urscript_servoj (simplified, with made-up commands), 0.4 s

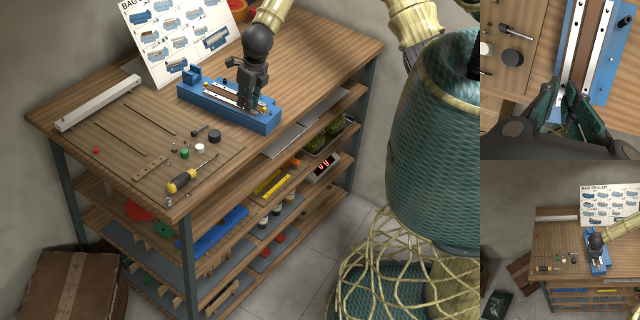R joints 149 51 20 133 -82 -57 -80, 554 -320 93, 10 -7 -99, -64 -77 -1, 15. Torso joints 578. Base. Camera 601 1130 1276, -1 -71 -70, -100 1 0
servoj([2.6085, 0.8920, 0.3512, 2.3184, -1.4391, -0.9944, -1.4005])
rq_move(221)
set_torso([0.578])
set_base([0.000, 0.000, 0.0000])

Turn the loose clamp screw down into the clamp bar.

servoj([2.5765, 0.9797, 0.4020, 2.2601, -1.3096, -1.0800, -2.2102])
set_base([0.000, 0.000, -0.0003])
